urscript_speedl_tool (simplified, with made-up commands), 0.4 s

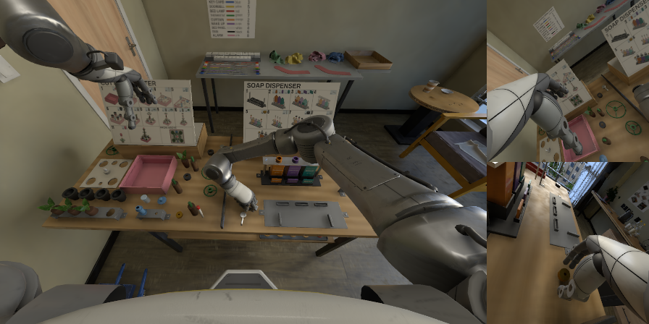R 7 664 315, 0 100 0, 87 0 -50, 46, tips 13 19 134, 26 81 135, 7 81 135, -11 44 71. L -283 262 405, 0 100 0, 0 0 -100, 104, tips 9 10 133, 25 -112 135, 6 -113 135, -11 -113 131. Base. Head 0 50. Camera 687, 0 77 64, 100 0 0

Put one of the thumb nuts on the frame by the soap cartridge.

right: speedl(in_tool([0.000, 0.000, 0.011, 0.00, 0.00, 0.00]), a=5)
right: rq_move(172)
right: set_thumb([0.002, 0.009, 0.000])
right: set_index([0.000, -0.015, 0.000])
right: set_middle([0.000, -0.016, 0.000])
right: set_ring([0.000, 0.000, 0.000])
left: speedl(in_tool([0.000, 0.000, 0.000, 0.00, 0.00, 0.00]), a=5)
left: rq_move(0)
left: set_thumb([0.000, 0.000, 0.000])
left: set_index([0.000, 0.000, 0.000])
left: set_middle([0.000, 0.000, 0.000])
left: set_ring([0.000, 0.000, 0.000])
set_base([0.000, 0.000, 0.000])
set_head([0.00, 0.00])
